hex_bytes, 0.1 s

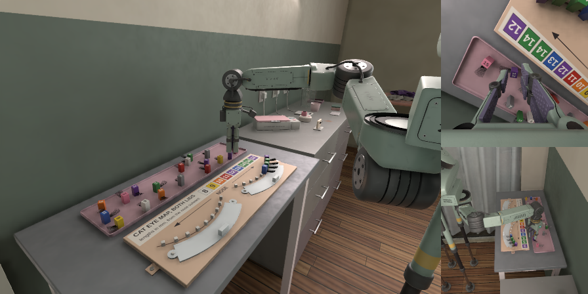R 47 341 839, 1 100 0, 1 0 -100, 26. Base. Camera 391, 0 38 92, 100 -1 0

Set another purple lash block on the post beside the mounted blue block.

7FD802837800800800C94800800800
